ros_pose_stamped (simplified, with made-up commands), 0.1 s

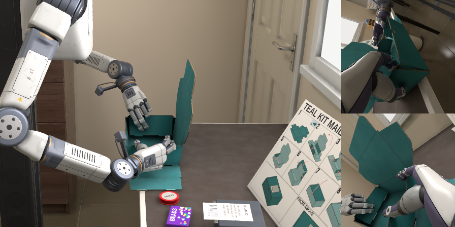R 319 -133 80, 0 100 -8, 99 1 11, 82, tips 20 2 126, 24 97 126, 8 99 126, -10 42 59, -21 41 53. L 302 94 46, 50 -11 -86, 0 99 -12, 30, tips 15 -26 123, 23 -74 125, 6 -70 124, -10 -40 63, -21 -39 58. Base. Camera 240 -1583 720, 9 93 -35, 100 -8 3
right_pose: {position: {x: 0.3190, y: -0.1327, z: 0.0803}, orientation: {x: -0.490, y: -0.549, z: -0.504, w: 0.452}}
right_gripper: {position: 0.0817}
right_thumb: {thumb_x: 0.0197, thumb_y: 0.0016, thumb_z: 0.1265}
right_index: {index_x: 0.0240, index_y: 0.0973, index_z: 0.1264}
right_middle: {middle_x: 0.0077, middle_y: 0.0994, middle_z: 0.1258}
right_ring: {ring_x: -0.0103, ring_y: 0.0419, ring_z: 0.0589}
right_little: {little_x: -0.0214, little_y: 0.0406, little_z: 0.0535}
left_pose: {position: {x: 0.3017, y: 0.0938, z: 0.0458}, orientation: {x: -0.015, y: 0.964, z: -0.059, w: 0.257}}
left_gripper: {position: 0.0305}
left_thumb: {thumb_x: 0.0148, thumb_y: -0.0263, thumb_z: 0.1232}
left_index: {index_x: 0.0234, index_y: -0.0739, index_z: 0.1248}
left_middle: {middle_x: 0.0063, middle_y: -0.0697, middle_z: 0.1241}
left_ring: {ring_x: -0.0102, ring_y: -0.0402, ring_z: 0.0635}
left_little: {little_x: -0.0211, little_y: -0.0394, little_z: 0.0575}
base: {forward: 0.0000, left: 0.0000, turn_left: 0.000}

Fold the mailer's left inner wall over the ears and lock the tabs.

right_pose: {position: {x: 0.3198, y: -0.1325, z: 0.0786}, orientation: {x: -0.491, y: -0.549, z: -0.504, w: 0.452}}
right_gripper: {position: 0.0833}
right_thumb: {thumb_x: 0.0150, thumb_y: -0.0003, thumb_z: 0.1258}
right_index: {index_x: 0.0240, index_y: 0.0980, index_z: 0.1262}
right_middle: {middle_x: 0.0062, middle_y: 0.0991, middle_z: 0.1259}
right_ring: {ring_x: -0.0101, ring_y: 0.0418, ring_z: 0.0591}
right_little: {little_x: -0.0205, little_y: 0.0406, little_z: 0.0541}
left_pose: {position: {x: 0.3019, y: 0.0963, z: 0.0438}, orientation: {x: -0.011, y: 0.965, z: -0.047, w: 0.259}}
left_gripper: {position: 0.0129}
left_thumb: {thumb_x: 0.0158, thumb_y: -0.0323, thumb_z: 0.1232}
left_index: {index_x: 0.0234, index_y: -0.0689, index_z: 0.1248}
left_middle: {middle_x: 0.0061, middle_y: -0.0671, middle_z: 0.1235}
left_ring: {ring_x: -0.0102, ring_y: -0.0413, ring_z: 0.0615}
left_little: {little_x: -0.0211, little_y: -0.0404, little_z: 0.0555}
base: {forward: 0.0000, left: -0.0001, turn_left: 0.000}
